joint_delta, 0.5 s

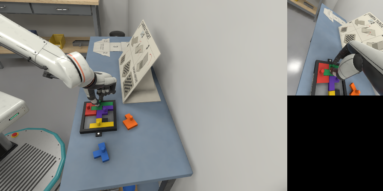R joints -16 22 98 24 72 -124, 548 283 842, 0 3 -100, -12 99 2, 4, tips 22 49 176, 23 84 177, 10 64 89, -15 61 80, -32 59 72. Torso joints 372. Base. Camera 887 -137 1352, -22 71 -67, 93 36 7

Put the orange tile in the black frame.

R506493462473533531502t499498501i499502501m499498515r500495512l501496512 B500500500
